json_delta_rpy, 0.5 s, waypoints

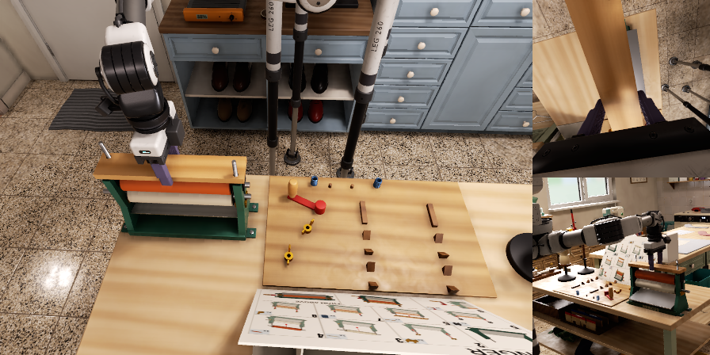R 732 -127 201, 0 1 -100, -94 -33 -1, 55. Base. Camera 1031 214 707, -55 -25 -80, -38 92 -2

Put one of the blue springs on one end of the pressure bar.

{"arm": {"position": {"x": 0.0, "y": 0.1, "z": 7.6}, "rotation": {"roll": -0.2, "pitch": -0.1, "yaw": 0.5}, "grip": 0.60}, "base": {"forward": -0.1, "left": 0.2, "turn_left": 0.0}}
